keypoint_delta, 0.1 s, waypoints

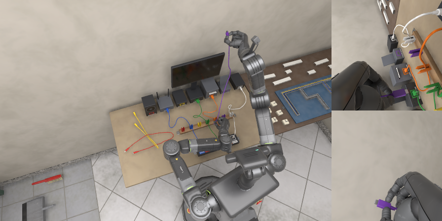R 259 745 806, -76 15 63, 65 10 75, 2, tips 16 34 107, 18 58 108, 6 45 63, -10 43 56, -22 42 51. L 279 1284 614, -51 54 67, -78 4 -63, 0, tips 15 -40 125, 16 -56 126, 7 -45 63, -10 -43 56, -22 -42 51. Base. Camera 1461, -3 88 48, 100 4 0

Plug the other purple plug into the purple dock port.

R539549517513509515509508507t501508496i502489492m500500500r500500500l500500500 L529525430527499523539498521t502482493i503517493m500500500r500500500l501501501 B500500500
